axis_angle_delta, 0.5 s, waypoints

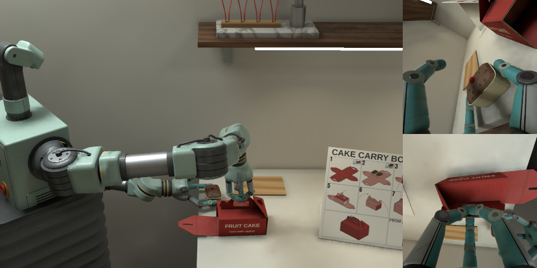R 589 -304 118, 14 -3 -99, -29 96 -6, 0, tips 0 -7 146, 6 1 145, -8 5 147. L 613 -130 57, 85 -51 -7, -48 -72 -50, 100, tips 0 58 147, 50 -29 147, -51 -29 147. Base. Camera -366 -1282 1102, 55 68 -48, 78 -63 0

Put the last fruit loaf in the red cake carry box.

right position: 0.0 0.0 0.0; rotation: -0.60 -0.72 0.35 0.1; gripper: 1.2; thumb: 0.0 1.6 -0.9; index: -1.9 -0.8 -1.4; middle: 2.3 -1.4 -1.7
left position: 0.0 0.0 0.0; rotation: -0.45 -0.52 0.73 0.3; gripper: 7.8; thumb: 0.0 -0.4 0.0; index: -0.6 0.3 0.0; middle: 0.6 0.4 0.0
base: 0.0 0.0 0.0
